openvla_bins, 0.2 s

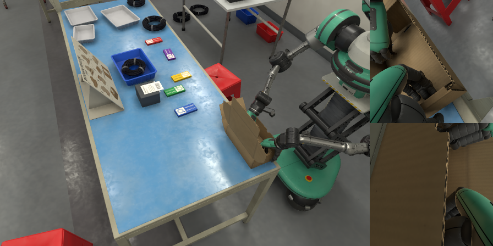R 265 56 1309, -62 47 62, -11 74 -67, 0, tips 13 41 124, 17 53 124, 3 52 125, -12 50 121, -27 50 109. L 399 162 1200, 1 83 56, 40 51 -76, 32, tips 16 -27 123, 21 -73 125, 4 -74 125, -13 -79 121, -27 -72 109. Base. Camera 1794, 1 -65 -76

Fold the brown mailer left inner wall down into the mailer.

128 128 128 128 128 128 0 128 128 128 128 128 128 128 128 128 128 128 128 128 128 128 118 130 127 142 116 143 77 128 128 128 128 129 128 128 128 128 128 128 128 128 128 128 128 128 128
